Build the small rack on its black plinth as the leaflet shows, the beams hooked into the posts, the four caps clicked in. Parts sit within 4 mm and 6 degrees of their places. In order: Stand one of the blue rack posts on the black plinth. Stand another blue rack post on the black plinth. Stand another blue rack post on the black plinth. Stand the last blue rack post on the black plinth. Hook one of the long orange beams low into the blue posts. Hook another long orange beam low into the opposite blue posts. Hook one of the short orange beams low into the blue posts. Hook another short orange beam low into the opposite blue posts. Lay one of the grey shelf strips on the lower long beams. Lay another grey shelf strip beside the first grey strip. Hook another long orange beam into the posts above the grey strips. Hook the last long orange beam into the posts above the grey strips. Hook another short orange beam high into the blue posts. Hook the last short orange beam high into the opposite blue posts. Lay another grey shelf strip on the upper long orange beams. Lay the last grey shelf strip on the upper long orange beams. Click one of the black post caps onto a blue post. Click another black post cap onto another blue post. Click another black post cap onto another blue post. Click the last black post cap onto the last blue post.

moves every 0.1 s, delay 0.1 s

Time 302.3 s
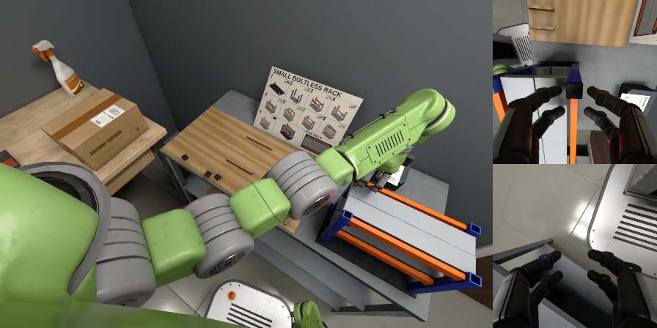C555 R562780240519598492402519502040t518472647i518528647m482528647r482472647e550649212 L593638330503600498553500585035t518525647i518474647m482476647r482523647e524585294 E520555

L493482503500497500500t500499500
L487485506500493500500
L476492514499488501500i500501500
L463500522498481502500
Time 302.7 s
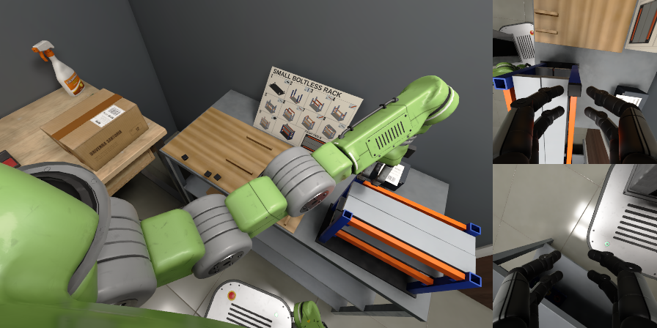C555 R562780240519598492402519502040t518472647i518528647m482528647r482472647e550649212 L587632334503600498544501590033t518524647i518476647m482476647r482524647e520584296 E520555

L452506528498475502500
L446509530499471503500
L444512529499469503500
L443514528499468503500
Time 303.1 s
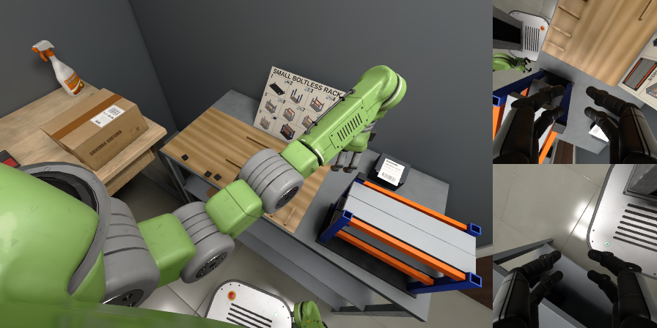C555 R562780240519598492402519502040t518472647i518528647m482528647r482472647e551649212 L566636346501600497503503600032t518524647i518476647m482476647r482524647e508593299 E520555

L442516527500468503500
L442517525500467503500
L442519523500466503500e470519504
L442521522500466503500e471518503
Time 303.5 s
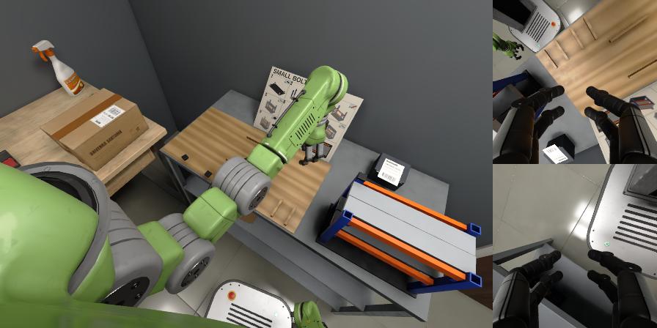C555 R562780240519598492402519502040t518472647i518528647m482528647r482472647e551649212 L541644357500600497455503589032t518524647i518476647m482476647r482524647e494602302 E520555

L442523520501465502500e471521502
L442523518501465502500
L442523517501464502500
L442524515501463502500
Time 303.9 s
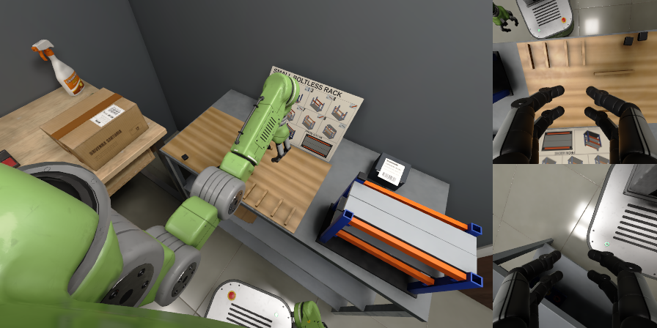C555 R563780240519598492402519502040t518472647i518528647m482528647r482472647e551649211 L516653366499600497415501553032t518524647i518476647m482476647r482524647e481611302 E520555

L442526513502462502500
L442526512502461502500
L442525510501460502500
L442524509501459501500
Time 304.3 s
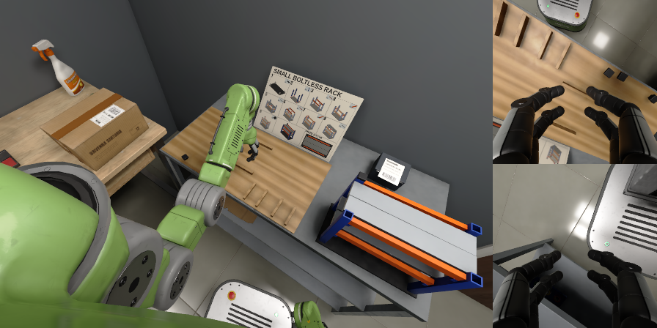C555 R563780240519598492402519502040t518472647i518528647m482528647r482472647e551649211 L490665371498600498400498496032t518524647i518476647m482476647r482524647e471622301 E520555

L442524507502458501500
L444522505502458501500
L449518504502460500500
L455515503501464500500
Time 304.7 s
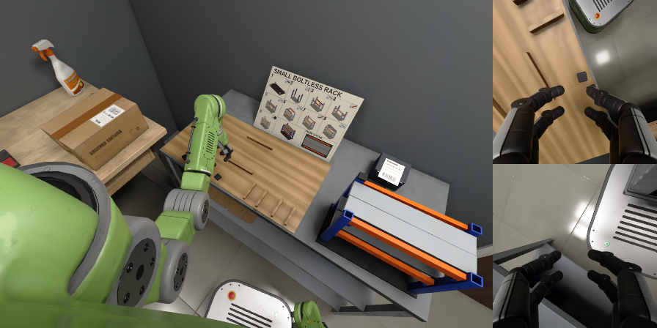C555 R563780240519598492402519502040t518472647i518528647m482528647r482472647e551649211 L466675374499600499422499438032t518524647i518476647m482476647r482524647e461629300 E520555

L464515501501472500500
L474515500501479500500
L487514499501489500500
L496512499
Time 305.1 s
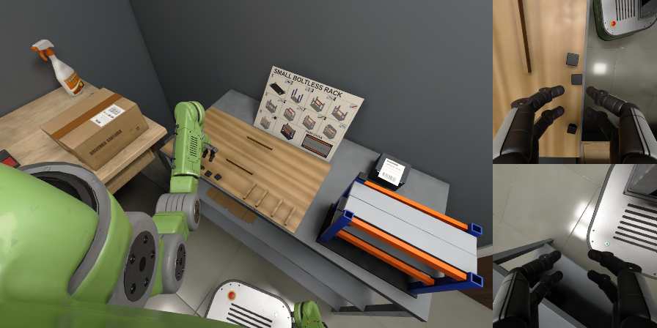C555 R563780240519598492402519502040t518472647i518528647m482528647r482472647e551649211 L455682375500600500445500416032t518524647i518476647m482476647r482524647e457632299 E520555

L500506499
L501501499500500500500
hold
hold
hold
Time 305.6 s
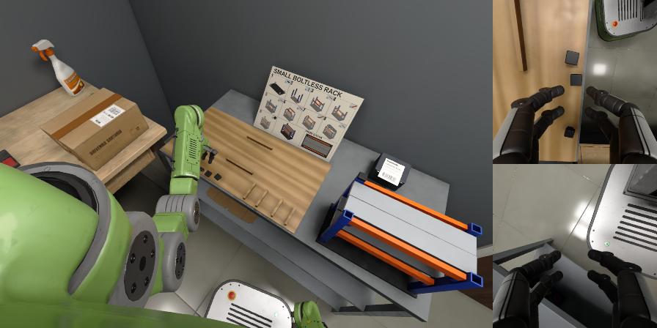C555 R563780240519598492402519502040t518472647i518528647m482528647r482472647e551649211 L454684375500600500446500416032t518524647i518476647m482476647r482524647e457633299 E520555

hold
L501499499
L502499498
hold
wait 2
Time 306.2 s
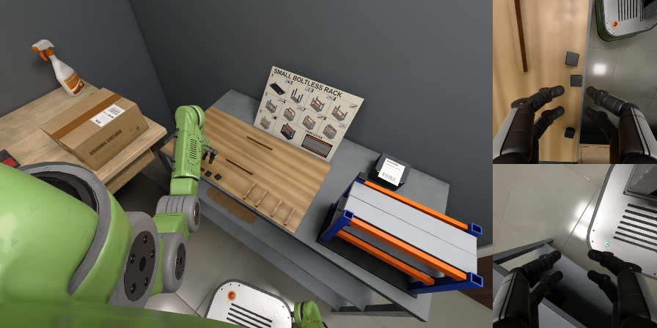C555 R563780240519598492402519502040t518472647i518528647m482528647r482472647e551649211 L455684375500600500446500416032t518524647i518476647m482476647r482524647e457633299 E520555

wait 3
L500507499
L499514498
L499518497
L499518498501499500500
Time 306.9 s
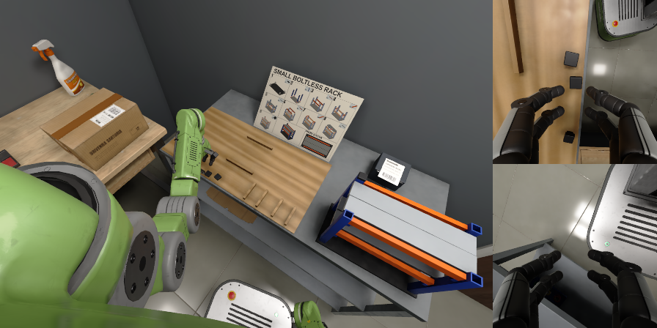C555 R563780240519598492402519502040t518472647i518528647m482528647r482472647e551649211 L455689374500600499446500416032t518524647i518476647m482476647r482524647e457634298 E520555

L500518498
L500516498
L500513499
L500509499
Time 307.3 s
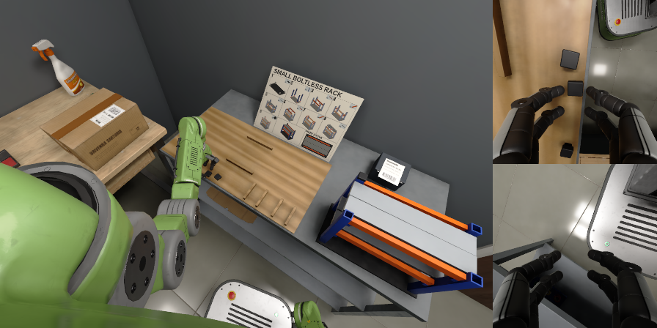C555 R563780240519598492402519502040t518472647i518528647m482528647r482472647e551649211 L454696374500600500446500416032t518524647i518476647m482476647r482524647e457636297 E520555

L500504499
hold
hold
Lt500497500i500503500m500503500r500497500
Lt500495500i500505500m500506500r500495500
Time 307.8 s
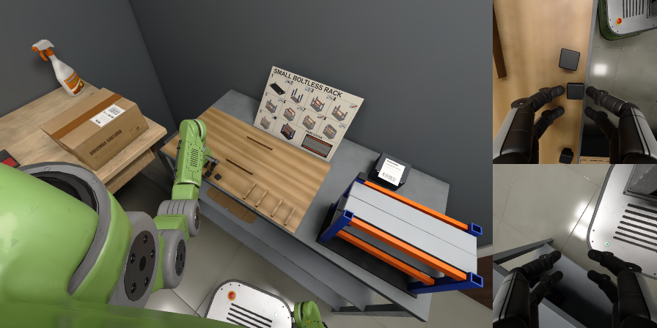C555 R563780240519598492402519502040t518472647i518528647m482528647r482472647e551649211 L454698374500600500446500416031t518524647i518476647m482476647r482523647e457636297 E520555

Li500505500
Lt500495500i500505500m500506500r500495500
Lt500495500i500506500m500506500r500495500
Lt500501500i500501500m500506500r500495500
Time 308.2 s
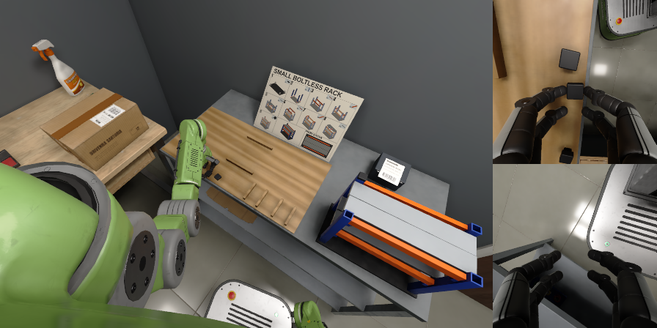C555 R563780240519598492402519502040t518472647i518528647m482528647r482472647e551649211 L454697374500600500446500416022t518519647i518481647m482483647r482518647e457636297 E520555

Lt500501500m500506500r500495500
Lm500506500r500495500
Lm500506500r500495500
Lm500506499r500495500
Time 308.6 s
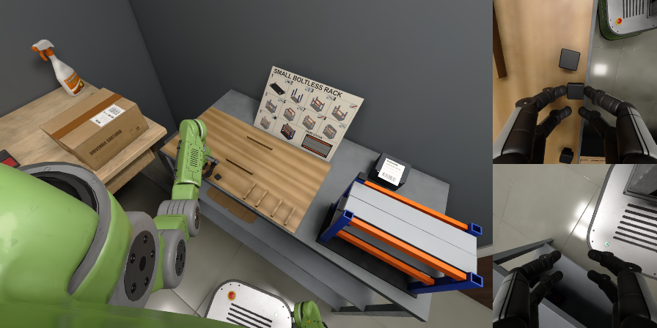C555 R563780240519598492402519502040t518472647i518528647m482528647r482472647e551649211 L454697374500600500446500416024t518520647i518481647m482490647r482512647e457636297 E520555

Lm500506500r500495500
Lr500495500
Lm500503500r500495500
Lt500489496i500516494m500513493r500487493
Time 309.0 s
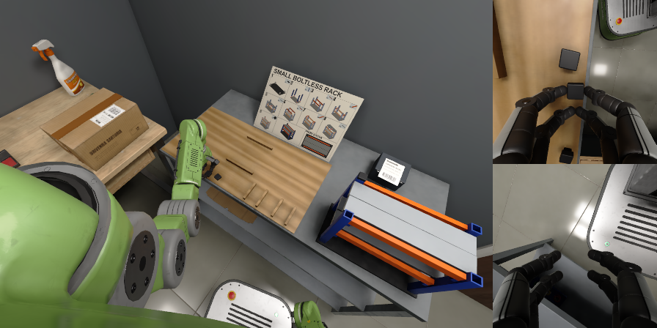C555 R563780240519598492402519502040t518472647i518528647m482528647r482472647e551649211 L454697374500600500446500416024t518520647i518481647m482494647r482508647e457636297 E520555

Lt500478490i500530485m500527482r500473483
Lt500471485i500540476m500536472r500464473
Li500538478m500535474r500466475
L500494499
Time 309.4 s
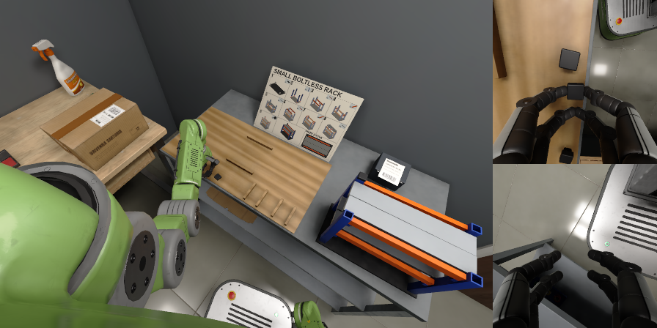C555 R563780240519598492402519502040t518472647i518528647m482528647r482472647e551649211 L454698374500600500446500416018t518517646i518483646m482496645r482505645e457636297 E520555

L500487499t500473487r500466476
L500481499i500538478
L501476499
L505470499500502501500
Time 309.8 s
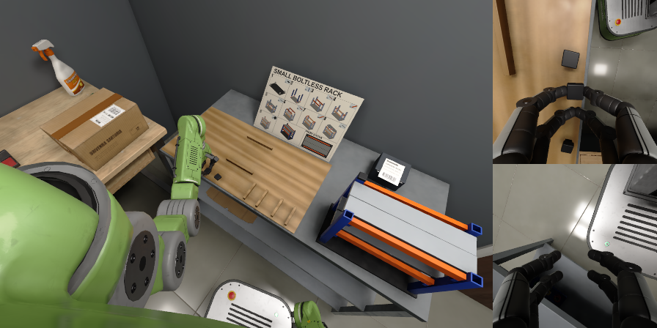C555 R563780240519598492402519502040t518472647i518528647m482528647r482472647e551649211 L455690374500600501446501416018t518517646i518483646m482496645r482505645e457635297 E520555

L512466500500504501500
L527469500499508500500
L542475499499513500500
L551478498500516500500
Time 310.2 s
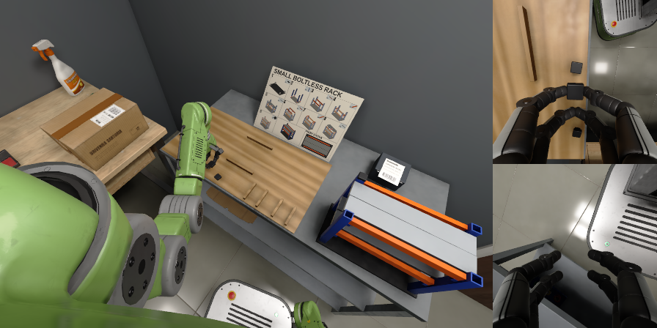C555 R563780240519598492402519502040t518472647i518528647m482528647r482472647e551649212 L466677375499600501436500423018t518517646i518483646m482496645r482505645e461631299 E520555

L555479495500517500500
L556478492499518500500
L556478489499518500500e522485502
Re500499502 L555479487500518499500e522484500
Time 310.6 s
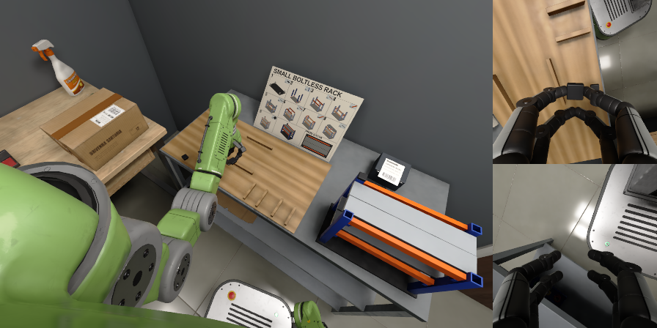C555 R563780240519598492402519502040t518472647i518528647m482528647r482472647e551649212 L490668372499600500418499443018t518517646i518483646m482496645r482505645e470627300 E520555

L554479484500517499500
L553479480499517499500
L552478478500518499500e522483496
Re500500500 L550479476500517500500e521478493
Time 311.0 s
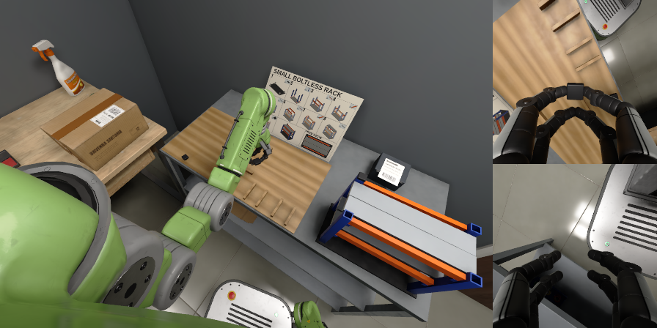C555 R563780240519598492402519502040t518472647i518528647m482528647r482472647e551649213 L514659364499600501406500467018t518517646i518483646m482496645r482505645e480620299 E520555

L549479473499517500500e521478492
Re500500499 L548479470499517499500e520478491
Re500500500 L547478469500517499500e519476489
L545479466500517500500e519479488
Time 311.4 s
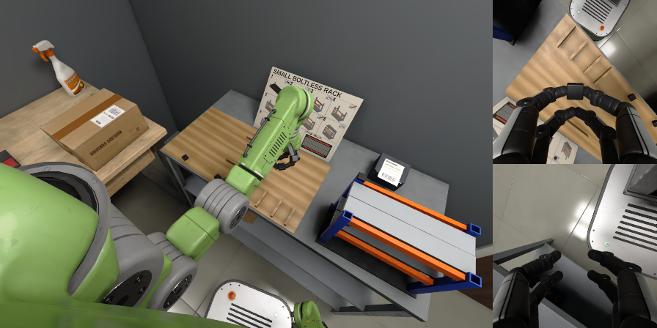C555 R563780240519598492402519502040t518472647i518528647m482528647r482472647e551649212 L535650352499600501400499492018t518517646i518483646m482496645r482505645e488610294 E520555

Re500501498 L543479463500517500500e519480488
L541479461499518499500e517479486
L539479459499517499500e517480486
Re500501499 L537478457500517499500e516477484
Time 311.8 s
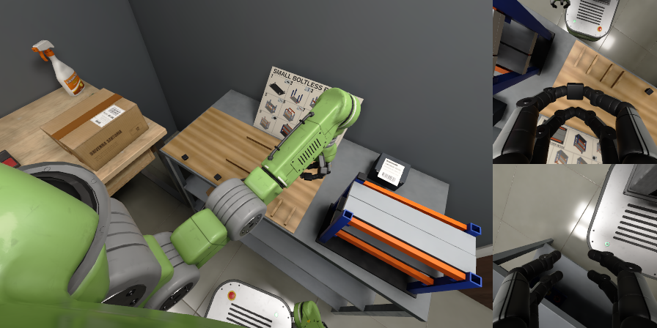C555 R562781240519598492402519502040t518472647i518528647m482528647r482472647e551649213 L554642335499600501402499518018t518517646i518483646m482496645r482505645e496601288 E520555

L534480456500517500500e515479484
L530481457499516500500e514483485
L526482460499514500500e513486486
Re500501498 L520486465499512499500e510489487
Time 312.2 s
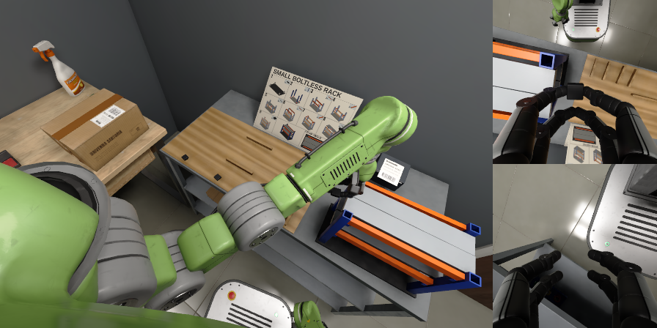C555 R562781240519598492402519502040t518472647i518528647m482528647r482472647e550649213 L568634317499600501409499541018t518517646i518483646m482496645r482505645e503593282 E520555

L515490471500510499500
L509500479500507500500
L505509487499504500500
L502513493499502499500
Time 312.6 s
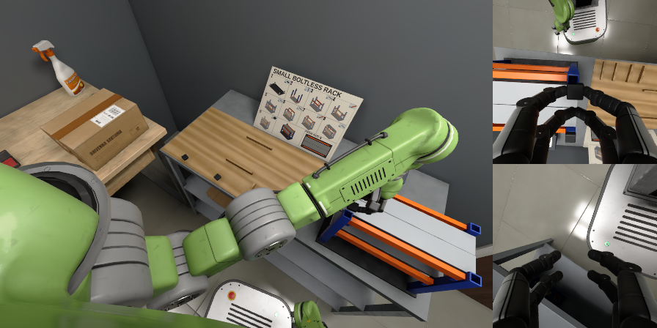C555 R562780240519598492402519502040t518472647i518528647m482528647r482472647e550649212 L573633307499600500414499551018t518517646i518483646m482496645r482505645e505592278 E520555

L500511498
L498506500
hold
hold
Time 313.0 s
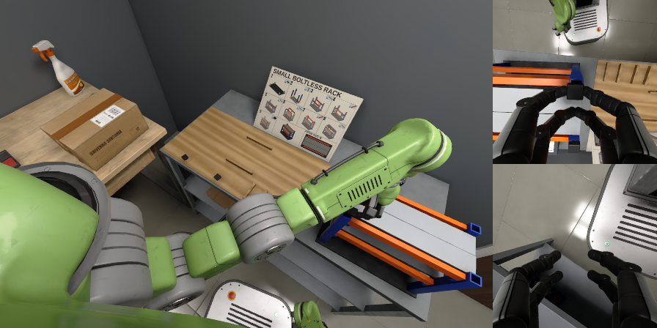C555 R562780240519598492402519502040t518472647i518528647m482528647r482472647e551649212 L573636307500600500414500552018t518517646i518483646m482496645r482505645e505595277 E520555

hold
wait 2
L498500500
hold
hold
